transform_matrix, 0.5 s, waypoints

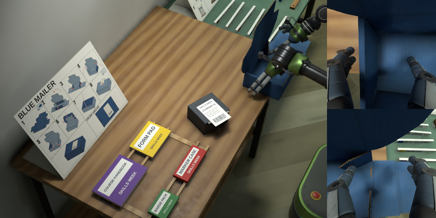R 560 -110 67, 68 -9 -73, 6 -98 18, 119, tips 0 -68 146, 12 68 147, -12 68 146. L 530 128 30, 37 14 -92, -5 -98 -17, 119, tips 0 69 145, 12 -67 146, -12 -67 147. Base. Camera 160 1466 1444, 34 -55 -76, -85 -53 0
right matrix: 0.735 0.061 0.676 0.560 0.166 -0.982 -0.092 -0.110 0.658 0.180 -0.731 0.067; gripper: 0.119; thumb: 0.000 -0.068 0.146; index: 0.012 0.068 0.147; middle: -0.012 0.068 0.146
left matrix: 0.929 -0.052 0.366 0.530 -0.110 -0.984 0.140 0.128 0.353 -0.170 -0.920 0.030; gripper: 0.119; thumb: 0.000 0.069 0.145; index: 0.012 -0.067 0.146; middle: -0.012 -0.067 0.147
base: 0.000 0.000 0.000

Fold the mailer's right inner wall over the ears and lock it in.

right matrix: 0.735 0.063 0.676 0.579 0.165 -0.982 -0.088 -0.097 0.658 0.176 -0.732 0.067; thumb: 0.000 -0.068 0.145; middle: -0.012 0.067 0.146
left matrix: 0.932 -0.049 0.360 0.529 -0.122 -0.976 0.183 0.128 0.342 -0.214 -0.915 0.020; gripper: 0.121; thumb: 0.000 0.071 0.145; index: 0.012 -0.068 0.146; middle: -0.012 -0.067 0.146
